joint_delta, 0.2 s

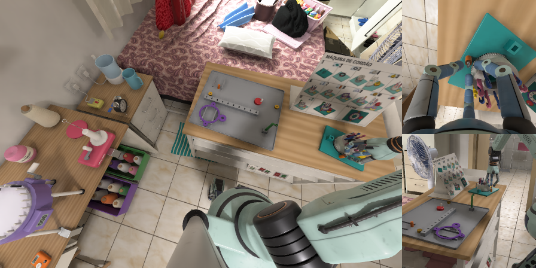R joints 50 45 85 9 46 -40, 354 -436 71, 0 2 -100, 96 -28 0, 24, tips 0 -20 146, 17 10 147, -18 10 147. Torso joints 280. Base. Camera 26 225 704, 35 10 -93, 26 -96 0

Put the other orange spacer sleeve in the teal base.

R499460501494539510501t500500500i500500500m500500500
